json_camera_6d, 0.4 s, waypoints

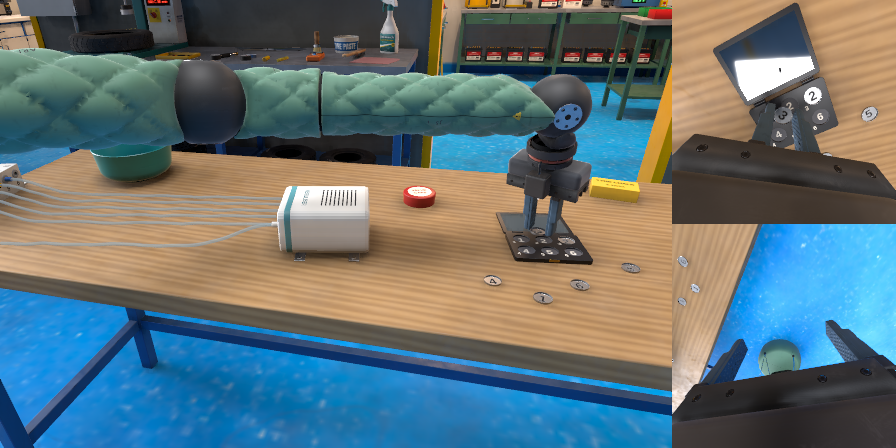R 347 -2 283, 2 89 46, 52 39 -76, 110. L 346 0 780, 13 82 56, 71 32 -63, 25. Camera 408, -2 -88 -47
{"right": {"position": [0.347, -0.002, 0.283], "rotation": [0.856, -0.255, 0.450, 0.517, 0.389, -0.763], "gripper": 0.110}, "left": {"position": [0.346, 0.000, 0.780], "rotation": [0.692, -0.484, 0.535, 0.709, 0.318, -0.629], "gripper": 0.025}}

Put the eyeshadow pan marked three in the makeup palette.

{"right": {"position": [0.345, -0.004, 0.283], "rotation": [0.856, -0.256, 0.449, 0.517, 0.388, -0.763], "gripper": 0.110}, "left": {"position": [0.359, 0.007, 0.785], "rotation": [0.691, -0.492, 0.529, 0.709, 0.319, -0.629], "gripper": 0.023}}
